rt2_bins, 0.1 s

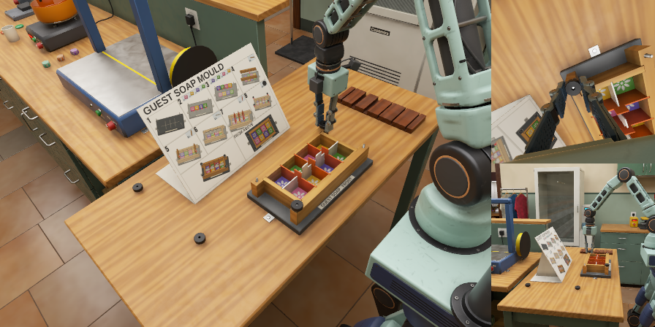R 458 -179 91, 0 0 -100, -99 14 0, 27. Base. Camera -33 522 774, 56 -44 -70, -69 -72 -10

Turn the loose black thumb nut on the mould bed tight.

0 128 128 128 129 128 83 211 128 128 128
